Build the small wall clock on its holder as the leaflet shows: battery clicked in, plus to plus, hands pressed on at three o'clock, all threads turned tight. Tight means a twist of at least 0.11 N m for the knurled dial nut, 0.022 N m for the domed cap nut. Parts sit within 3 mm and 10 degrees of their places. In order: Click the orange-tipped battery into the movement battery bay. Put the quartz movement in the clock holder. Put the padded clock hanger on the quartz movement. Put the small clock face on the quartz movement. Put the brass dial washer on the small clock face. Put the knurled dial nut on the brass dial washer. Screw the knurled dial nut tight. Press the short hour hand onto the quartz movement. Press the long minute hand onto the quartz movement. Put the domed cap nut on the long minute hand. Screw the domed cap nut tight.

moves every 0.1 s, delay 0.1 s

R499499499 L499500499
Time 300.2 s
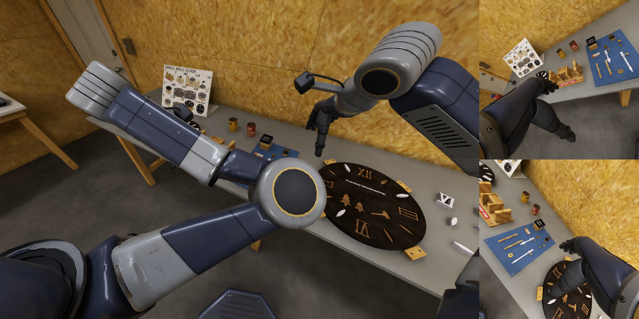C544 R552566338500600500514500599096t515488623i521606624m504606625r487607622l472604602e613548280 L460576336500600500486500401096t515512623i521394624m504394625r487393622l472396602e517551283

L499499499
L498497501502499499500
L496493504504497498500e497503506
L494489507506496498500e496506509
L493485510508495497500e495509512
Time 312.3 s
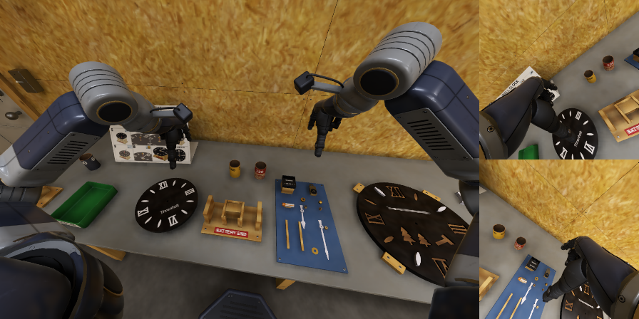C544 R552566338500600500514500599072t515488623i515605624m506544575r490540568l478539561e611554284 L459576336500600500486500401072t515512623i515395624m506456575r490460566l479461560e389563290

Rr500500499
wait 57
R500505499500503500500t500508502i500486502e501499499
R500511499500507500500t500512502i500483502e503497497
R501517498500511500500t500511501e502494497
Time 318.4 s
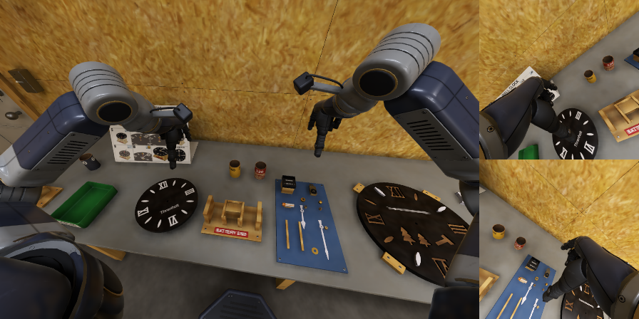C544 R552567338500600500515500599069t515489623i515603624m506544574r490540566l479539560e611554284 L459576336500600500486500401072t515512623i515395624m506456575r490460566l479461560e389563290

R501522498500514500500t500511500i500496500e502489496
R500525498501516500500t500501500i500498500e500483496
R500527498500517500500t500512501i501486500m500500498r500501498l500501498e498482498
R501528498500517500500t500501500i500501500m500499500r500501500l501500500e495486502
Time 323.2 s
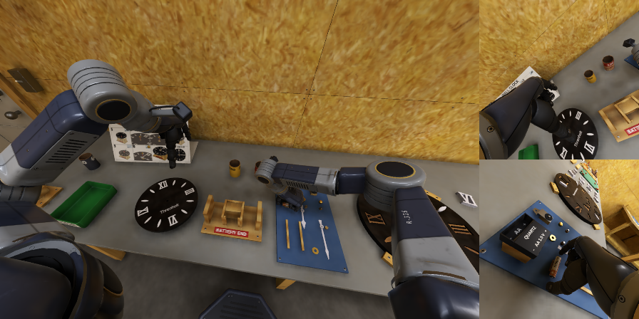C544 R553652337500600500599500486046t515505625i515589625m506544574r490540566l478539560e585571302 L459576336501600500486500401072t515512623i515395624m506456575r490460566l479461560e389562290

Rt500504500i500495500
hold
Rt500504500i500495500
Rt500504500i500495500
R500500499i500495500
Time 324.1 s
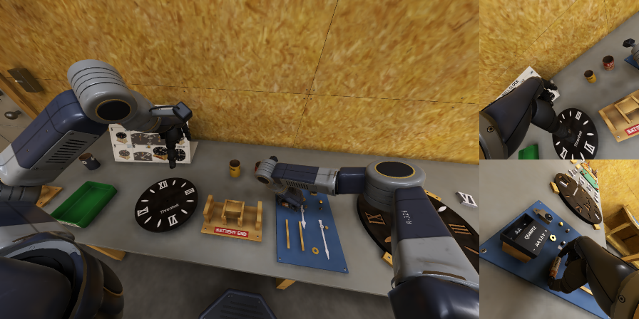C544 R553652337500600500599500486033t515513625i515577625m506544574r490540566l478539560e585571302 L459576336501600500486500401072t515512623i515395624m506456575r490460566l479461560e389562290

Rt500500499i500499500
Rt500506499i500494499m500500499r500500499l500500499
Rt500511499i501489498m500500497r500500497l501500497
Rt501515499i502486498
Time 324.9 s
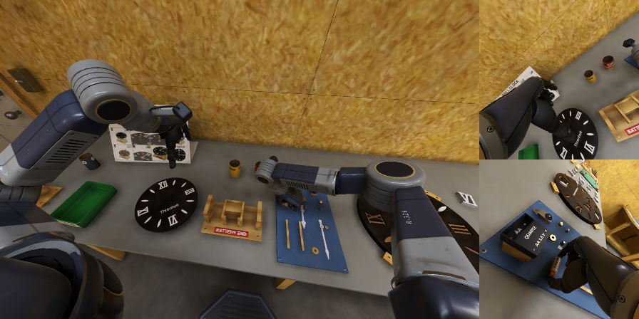C544 R553652337500600500599500486030t515515624i516575625m506544570r490540562l479539556e585571302 L459576336501600500486500401072t515512623i515395624m506456575r490460566l479461560e389562290

Rm500500497r500500497l500500498
hold
Rm500500497r500501497l500501498
hold
R501495499e499494501
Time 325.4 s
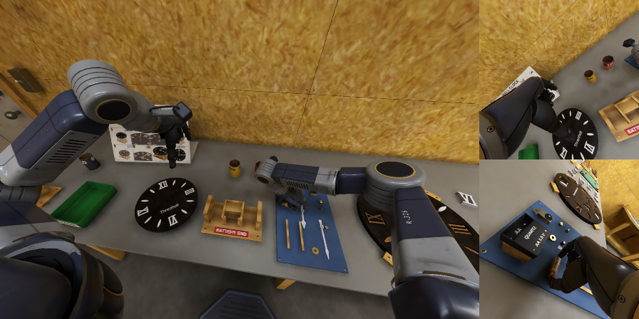C544 R553652337500600500599500486030t515515624i516575625m506544566r491540559l479540553e585571302 L459576336501600500486500401072t515512623i515395624m506456575r490460566l479461560e389562290

R501487499m500501498r499501499l500501499
R500482500500497500500
R500480500500491500500
R501483501500487500500t502516498r500501499l500501499
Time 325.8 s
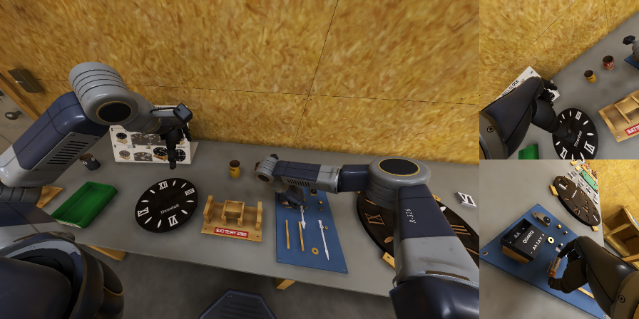C544 R553648337500600500599500488030t515515624i516574625m506545563r490542557l478541552e586569302 L459576336501600500486500401072t515512623i515395624m506456575r490460566l479461560e389563289

R502489502500484500500
R502493502500482500500e508486497
R501493502500482500500 L501499499
R501493503500482500500
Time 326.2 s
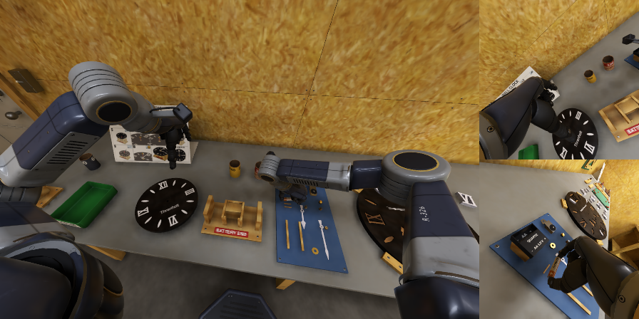C544 R553642338500600500599500512030t516515625i516574625m506545563r490542556l478542551e589563301 L459576336501600500486500401072t515512623i515395624m506456575r490460566l479461560e389562290

R501494503500482500500
R501494502501483500500
R501493502501483501500
R501493502500482500500e509487494
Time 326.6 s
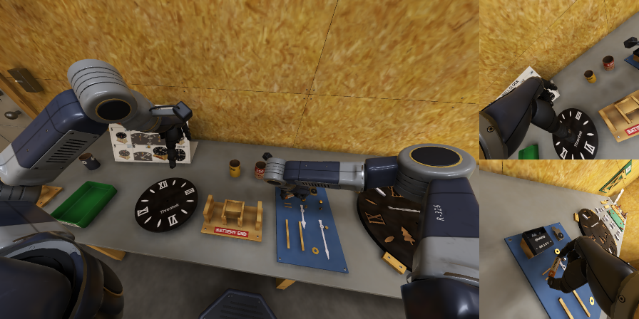C544 R553639340500600500593500538030t516515625i516574625m506545563r490542556l478542551e593558299 L460576336501600500486500401072t515512623i515395624m506456575r490460566l479461560e389562290

R501493502500482500500e508487494
R501494502500482500500e509489493
R501494503500482500500
R501494502500482500500
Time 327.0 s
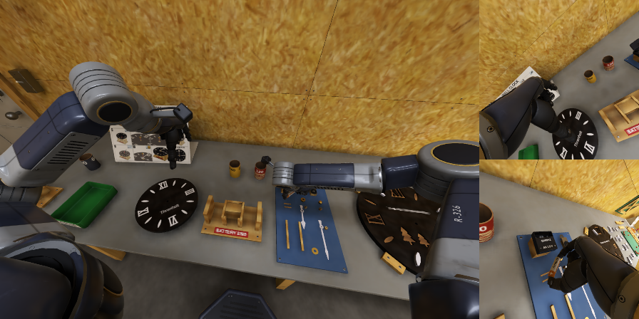C544 R553637341500600500579500562030t516515625i516574625m506545563r490542556l478542551e597553296 L460576336501600500486500401072t515512623i515395624m506456575r490460566l479461560e389563290

R501493502501483501500
R501493502501483501500
R501493502500482500500e511490489
R501493503500482500500e510489489
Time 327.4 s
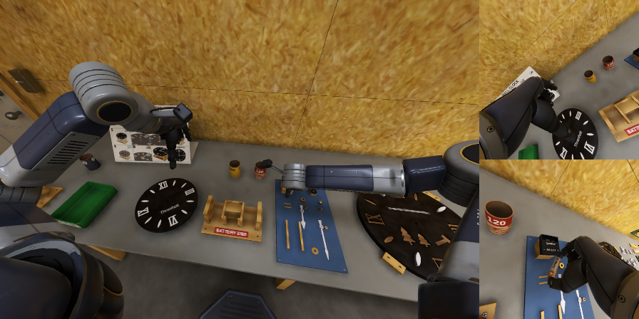C544 R554635343500600500559500581030t516515625i516574625m506545563r490542556l478542551e603550291 L460576336501600500486500401072t515512623i515395624m506456575r490460566l479461560e389563290

R501494503500482500500e511490488
R501494503501482500500e510493488
R501495503501483500500e511495488
R501496504500483501500e509495489
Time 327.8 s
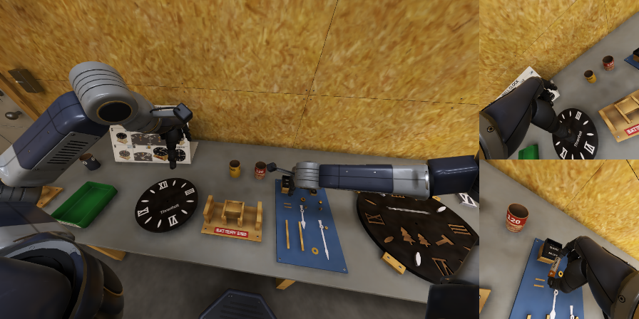C544 R554632345500600500535500594030t516515625i516574625m506545563r490542556l478542551e607545286 L460576337501600500486500401072t515512623i515395624m506456575r490460566l479461560e389563290

R501498505500482501500e508495490
R501499505500482500500
R501499505500482500500
R501499505500483500500
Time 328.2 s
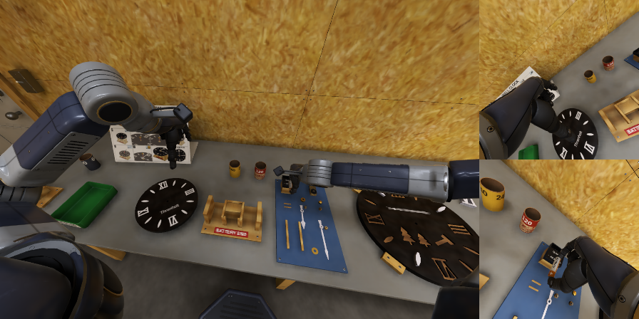C544 R554632347500600500508500600030t516515625i516574625m506545563r490542556l478542551e611543282 L460576337500600500486500401072t515512623i515395624m506456575r490460566l479461560e389563290

R501499505501483500500e501493496
R501500506501482500500e502496496
R502499506500482500500e504503496
R502499505500482500500e504505497
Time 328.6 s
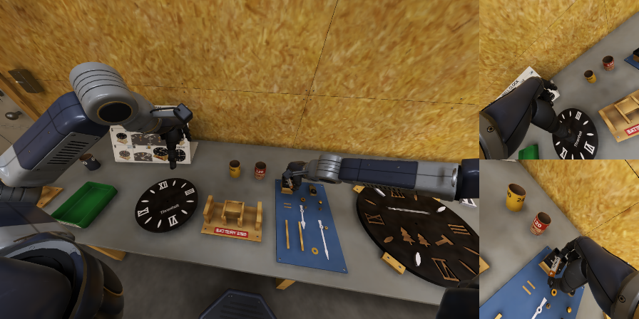C544 R554632350500600500481500598030t516515625i516574625m506545563r490542556l478542551e612541279 L459576337500600500486500401072t515512623i515395624m506456575r490460566l479461560e389563290

R501499505500482501500e503505498
R501500506500482500500
R501500506501482500500
R501499506501482500500
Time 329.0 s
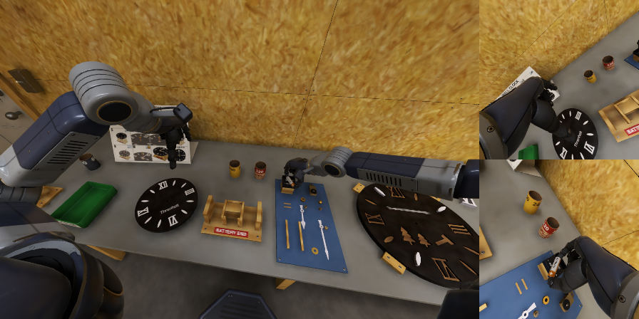C544 R555631353500600500456500590030t516515625i516574625m506545563r490542556l478542551e614544278 L459576337500600500486500401072t515512623i515395624m506456575r490460566l479461560e389563290

R501499505500482500500
R501499505500482500500e502529502
R501500505500481500500e499527504
R500500506500481500500e496523506
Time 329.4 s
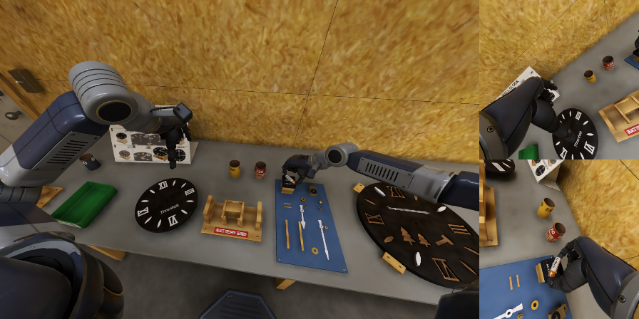C544 R555631356499600500434500575030t516515625i516574625m506545563r490542556l478542551e617557277 L459576337500600500486500401072t515512623i515395624m506456575r490460566l479461560e389563290

R500500506501482500500e493522509
R501499506501482499500e492518509
R501499505500482499500e489514512
R501499505500482500500e487511514
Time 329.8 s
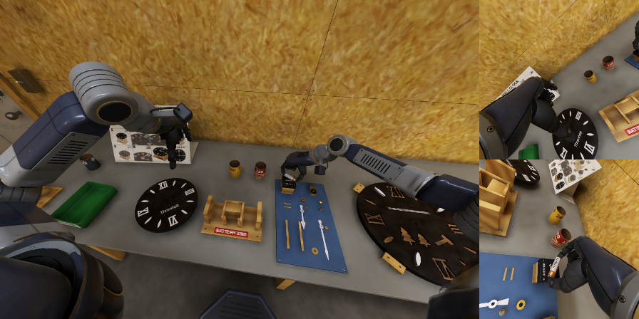C544 R556631359500600500415499553030t516515625i516574625m506545563r490542556l478542551e615566280 L459576336500600500486500401072t515512623i515395624m506456575r490460566l479461560e389562290

R501499505500483500500e486508514
R501500504500484500500e485507515
R500500504500486500500e485506514
R500500504500488500500e485503514
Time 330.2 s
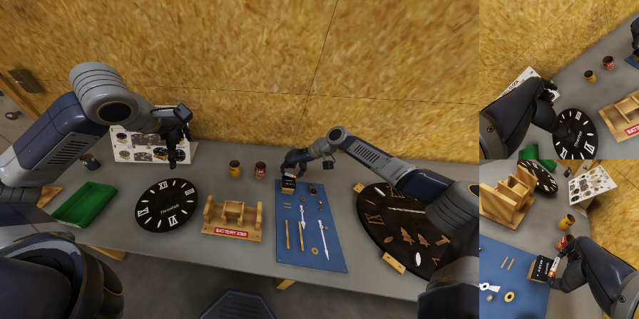C544 R556631362499600500405499530030t516515625i516574625m506545563r490542556l478542551e609570286 L459576336500600500486500401072t515512623i515395624m506456575r490460566l479461560e389563289

R501500503500490499500
R501501501500493499500
R500505500500496500500
R500505499
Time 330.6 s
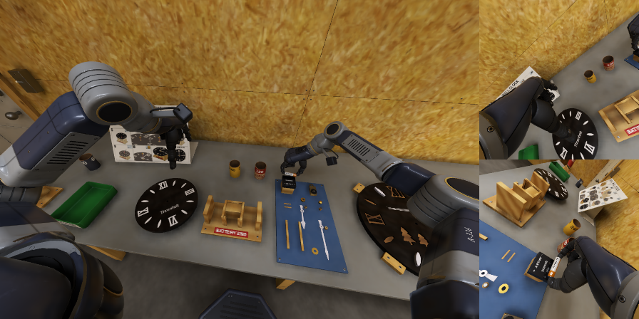C544 R556632363500600500401500515030t516515625i516574625m506545563r490542556l478542551e604571290 L459576336500600500486500401072t515512623i515395624m506456575r490460566l479461560e389563289

hold
hold
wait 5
Rt500515498i501486498r500501500
hold
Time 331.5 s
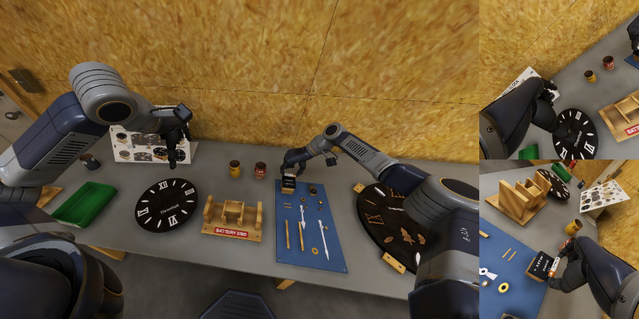C544 R556633363500600500401500513030t516515625i516574625m506545563r490542556l478542551e603572290 L459576336500600500486500401072t515512623i515395624m506456575r490460566l479461560e389563289

hold
hold
hold
R500503500501498500500
R499506501501496500500
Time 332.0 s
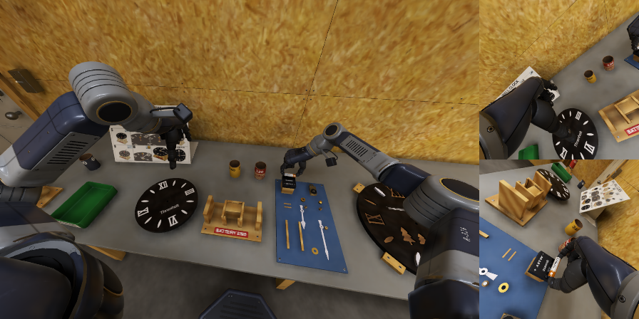C544 R556633363500600500401500513030t515515625i515574625m506545563r490543556l478542551e603572290 L459576336500600500486500401072t515512623i515395624m506456575r490460566l479461560e389563289

R499508501500497500500
R499507500
R500504499
R500501498
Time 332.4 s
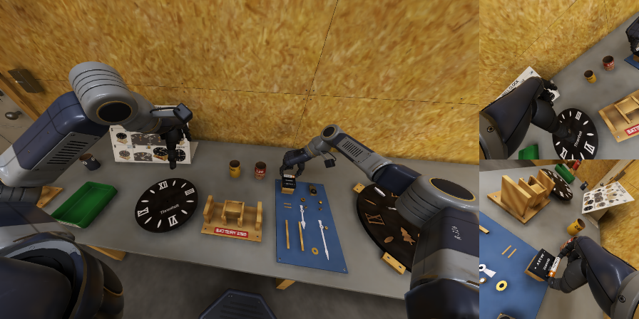C544 R556637364500600500400500510030t515515625i515574625m506545563r490543556l478542551e601574292 L459576336500600500486500401072t515512623i515395624m506456575r490460566l479461560e389563289

hold
hold
Rt500512498i501489498
Rt500504500i500496500
Rt500499500i500501500
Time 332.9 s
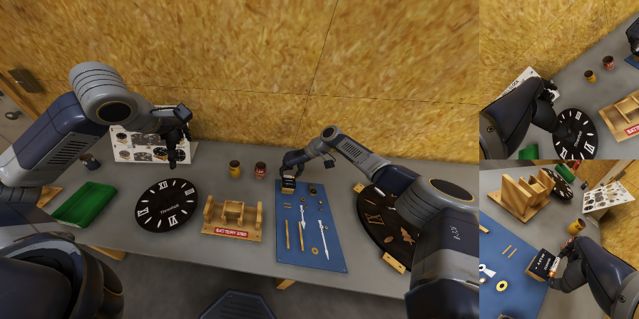C544 R556637364500600500400500510030t515515625i515574625m506545563r490543556l478542551e601574292 L459576336500600500486500401072t515512623i515395624m506456575r490460566l479461560e389563289

Rt500498500i500502500
Rt500497500i500503500
Rt500496500i500504500
Rt500493500i500509500m500499505r500498503l501498502
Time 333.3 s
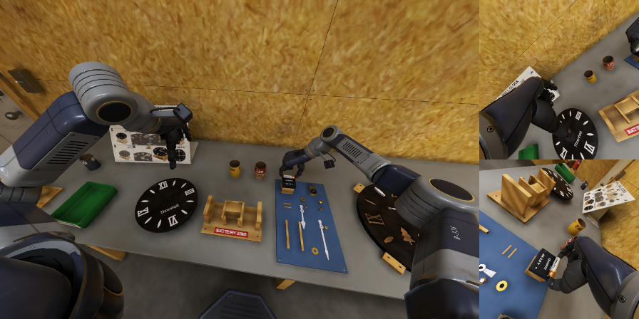C544 R556637364500600500400500510033t515513625i515577626m506545563r490543556l478542551e601574292 L459576336500600500486500401072t515512623i515395624m506456575r490460566l479461560e389563289

Rt500496500m500498507r500499503l500499503
Rm500498508r500498507l500499504
Rm500500506r500500504l500499503
Rm500501504r500499503l501497504
